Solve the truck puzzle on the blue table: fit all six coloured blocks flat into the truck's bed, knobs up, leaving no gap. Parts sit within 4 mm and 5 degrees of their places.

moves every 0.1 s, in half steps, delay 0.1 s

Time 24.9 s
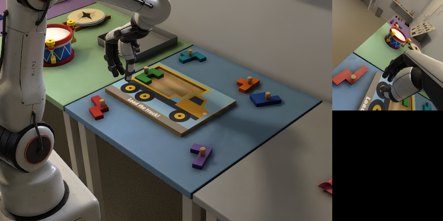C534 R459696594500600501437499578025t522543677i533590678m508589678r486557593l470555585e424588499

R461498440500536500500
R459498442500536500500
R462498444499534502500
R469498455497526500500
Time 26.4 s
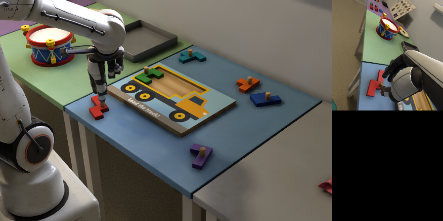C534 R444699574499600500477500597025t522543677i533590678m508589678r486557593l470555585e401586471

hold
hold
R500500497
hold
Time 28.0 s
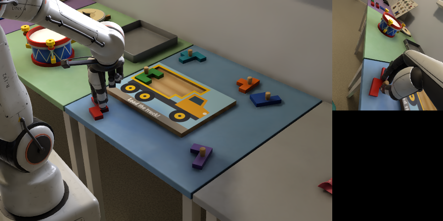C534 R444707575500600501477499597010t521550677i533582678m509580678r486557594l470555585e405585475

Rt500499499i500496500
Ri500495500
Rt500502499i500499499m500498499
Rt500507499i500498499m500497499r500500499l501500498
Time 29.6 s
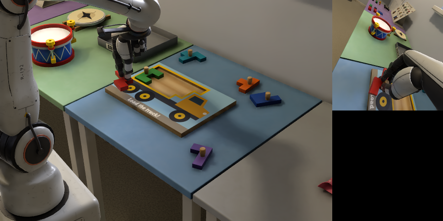C534 R465692593499600500465500594005t522553676i533576678m509581678r486558581l469558574e420586493

R572498560501488498500
R571498559501490498500
R566498558503490500500r499502499
R562502554504490498500
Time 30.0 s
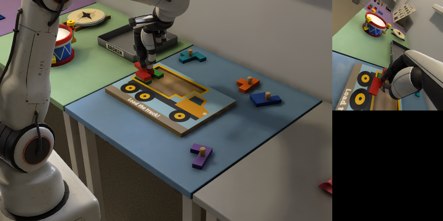C534 R481692607499600499457500590005t522553676i533576678m509581678r486560580l469559572e435593509

R557506548502492497500
R548516539501494498500
R533528526503494500500
R520532516
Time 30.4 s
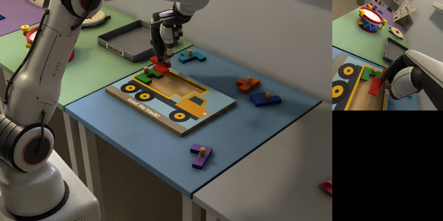C534 R493694618499600499451500587005t522553676i533576678m509581678r485561579l469559572e446602520

R509526507
R502514501501500498500
hold
hold
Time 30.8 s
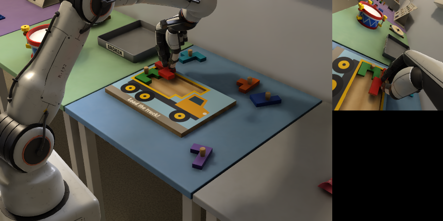C534 R496701620499600500449500586005t522553676i533576678m509581678r485561579l469559572e450606524

hold
R500498497
hold
R498498496
hold
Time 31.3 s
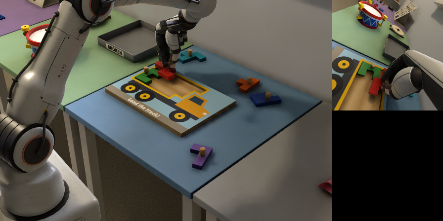C534 R496701620500600500449500586005t522553676i533576678m509581678r485561579l469559572e450606524

hold
hold
R501498496503494500500t499508497i500497499m500494497
R502500491509486502500
R502504491509486502500
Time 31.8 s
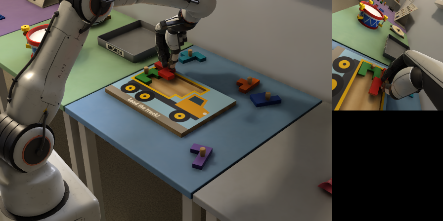C534 R496701620500600501447499585005t522553676i533576678m509581678r485561579l469559572e450606524

R499508494504492501500
R498506496
R498504496
R500502497
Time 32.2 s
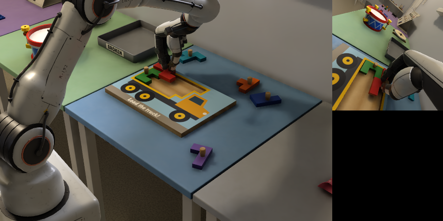C534 R496702619499600505442495581004t522552676i534576677m509581678r485561579l469559572e451607524

R500504497
R500506497
R498508499
R498506499
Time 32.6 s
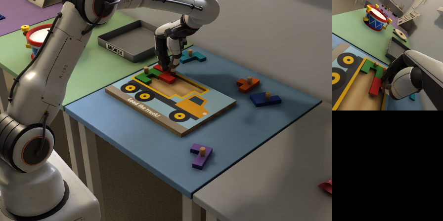C534 R496704619499600505442495581004t522552676i534576677m509581678r485561579l469559572e451607524

R498504499
R498502499502502501500
hold
R500498497500500500500
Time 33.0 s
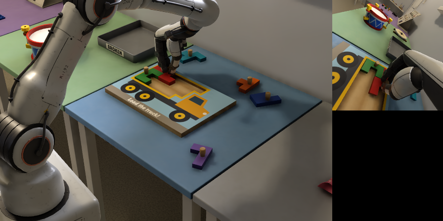C534 R496705620499600505442495582004t521552676i534576677m509581678r485561579l469559572e452607524

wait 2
Rt499504499i500499500m500497499
Rt500501500i500500501m500499500
Rt500499500i500501500m500501500
Rt500498500i500502500m500502500
Rt500498499i500503499m500502499
Rt500497500i500503500m500503500
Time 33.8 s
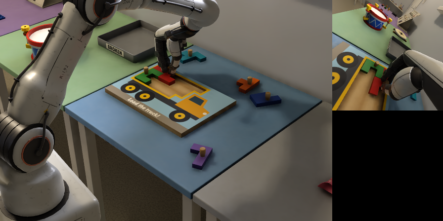C534 R496705620499600505442495582007t521551676i534577678m509582678r485561579l469559572e452607524

Rt500493500i500510500m500507500r500498505l501498505
Rt500494501i500510501m500506500l500498504
Rt500496501r501496506l501497508
Rr500498507l500499505
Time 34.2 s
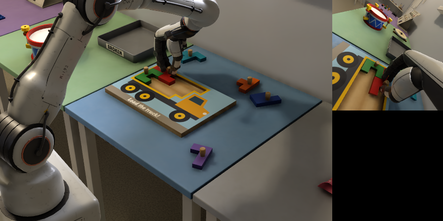C534 R496705619499600505442495582021t521545676i534586678m509589678r485559583l469558575e452607524

Ri500501500r500499506l501499503
Rr500500506l501500502
Rr500500503l501500502
Rr500500503l500500502
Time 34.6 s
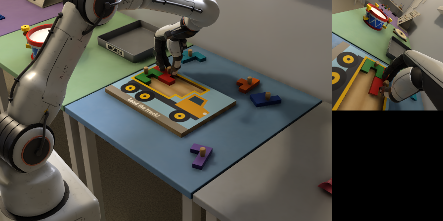C534 R496705620499600505442495582024t521543677i534589678m509590678r486557591l469556580e452607524

R500486497l500500503
R500468497498500499500
R502456501497502500500
R505456509497504500500l501499501
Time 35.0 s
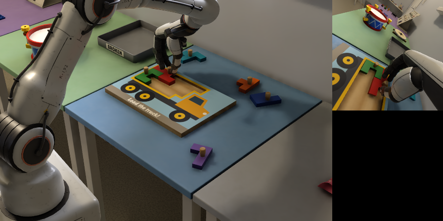C534 R496702619499600505442495582024t521544677i534589678m509590678r486557594l469556584e451607523

R513468523496508499500
R520484539496514499500
R529496557497518500500
R539500570498524499500
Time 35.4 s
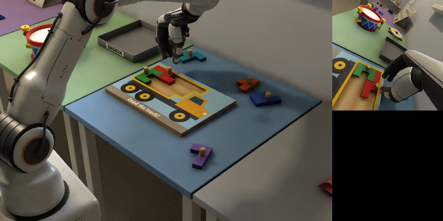C534 R499695624499600502448498585024t521544677i534589678m509590678r486557594l470555585e452608526

R543498575500526497500
R543498575501526498500
R538498568502524497500
R532498559502520497500
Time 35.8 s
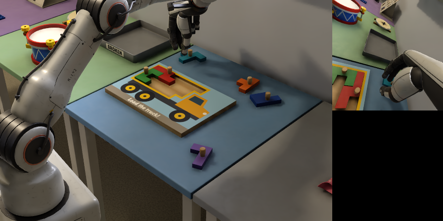C534 R508695640498600499464500593024t521544677i534589678m509590678r486557594l470555585e457620535

R525498546504516498500
R519500531504512498500
R512506517502508497500
R505514507
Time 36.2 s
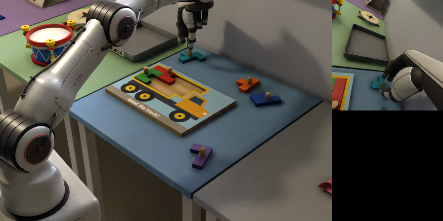C534 R513696651499600500476500597024t521544677i534589678m509590678r486557594l470555585e460630541

R502514501
hold
hold
R500498497
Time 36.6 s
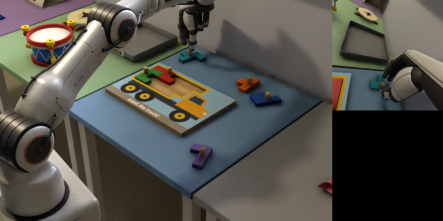C534 R514699652500600500477500597024t521544677i534589678m509590678r486557594l470555585e460631542

hold
R498500499500504500500t500502500i500499500
R498500499502510501500t500506498i500497499m500498499r500501498l500501499
R500502500503520500500t500503500i500498500m500498500r500501500l500501500
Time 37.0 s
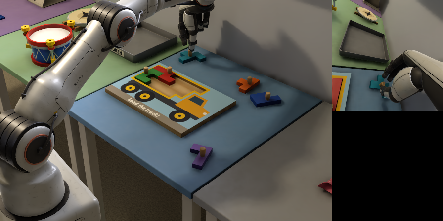C534 R514699652500600500479500598024t521544677i534589678m509590678r486557594l470555585e460631542

R502504501501528498500t500502500m500499500
R500504503500528500500t500504499i499498499m500498499r500500498l501500498
R500504503500524500500t500499500i500499500m500498500r500499500l501499500
R500508500501514498500t500499500
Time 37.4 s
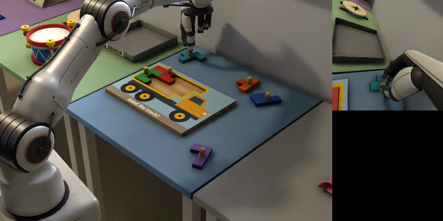C534 R514700653499600501497499600018t521548676i534586678m509588677r486558593l470556584e457625540

R498522499500506497500
R498528499t500503500i500496500m500497500l500500501
R498522499i500495500m500496500
R500512497i500495500m500496500
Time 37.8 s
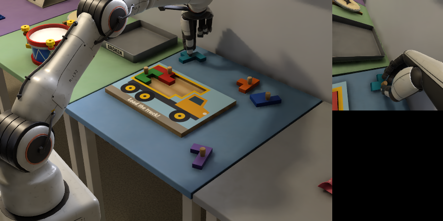C534 R515705653500600500504500600016t521548676i534585678m509586678r486557594l470555584e455624540

R500504497t500503500i500495500m500496500
Ri500495500m500495500
Rt500498500i500495500m500501500
Ri500495500m500501500
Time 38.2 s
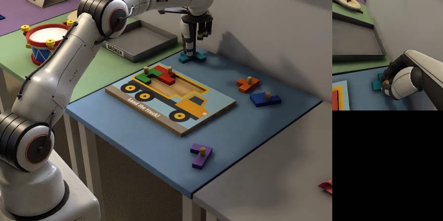C534 R515707653500600500504500600008t521551676i534579678m509581678r486557594l470555585e455624540

Rt500504499i499499499m500498499l500500499
Rt501509498i499498498m500495498r500501496l501501497
Rt500506499i499501499m500497499r500500496l501501496
Ri500499500m499497499r500500496l501501496
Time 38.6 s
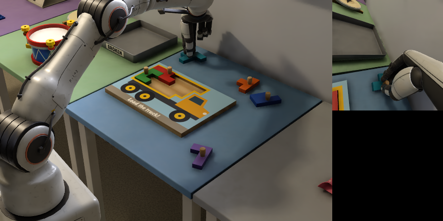C534 R514707653500600500504500600006t522551676i533576677m509581678r486557593l470555584e455624540

Rt500505499m499496499r500500496l500500496
Ri500497499r500500496l500501497
R500486497t500506498m500495498r500501496l500501497
R500464497i499498499r500501496l501501497
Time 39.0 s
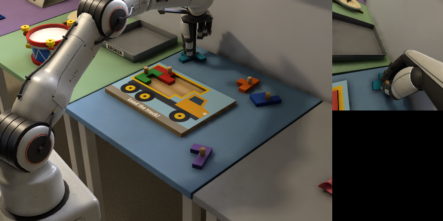C534 R514707653500600500504500600005t522552676i534575678m509581678r486557587l470556578e455624540

R499442494500506500500
R497428490502514501500t500506499m500495498r499501497l500501497
R495440483500520500500r499501497
R495466478500528500500t500508498l500501498
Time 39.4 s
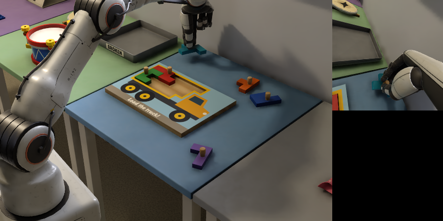C534 R514696652499600501509499600005t522552676i533575677m509581678r486558583l470558575e453620538

R492490475500532500500t500509497i500498499m500494497r500502498l500501498
R493496474501536498500m500493497
R493496474500536497500i499497499r500502499
R494498472498536499500t499508498r499502499
